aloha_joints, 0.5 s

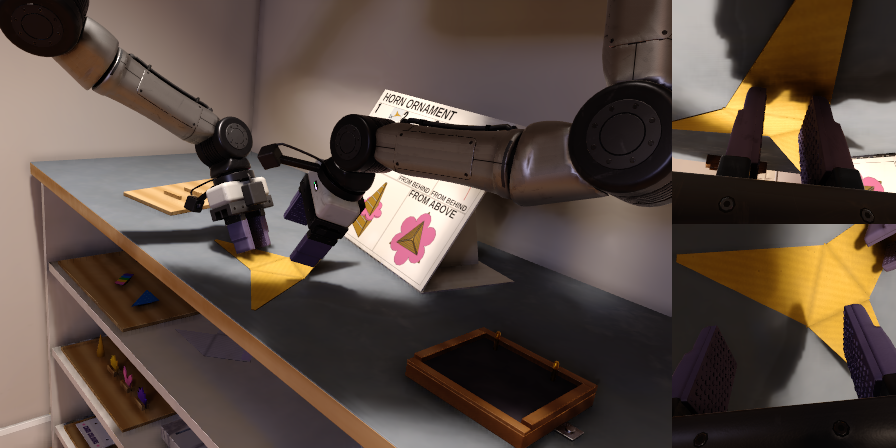R joints -26 6 -49 106 -9 -53 115, 138 78 94, 26 45 -86, 87 28 41, 75. L joints 19 40 -73 88 68 -54 -88, 269 173 23, -27 -39 -88, 83 -56 0, 26. Torso joints 613. Base. Camera -689 -8 382, 95 5 -31, 8 -99 11
[0.331, 0.693, -1.267, 1.530, 1.193, -0.936, -1.529, 0.28, -0.460, 0.103, -0.864, 1.843, -0.162, -0.933, 2.004, 0.80, 0.613, 0.000, 0.000, 0.000]

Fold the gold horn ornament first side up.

[0.331, 0.694, -1.267, 1.531, 1.193, -0.936, -1.530, 0.28, -0.283, 0.051, -1.066, 1.687, -0.187, -1.250, 1.690, 0.73, 0.613, 0.000, 0.000, 0.000]
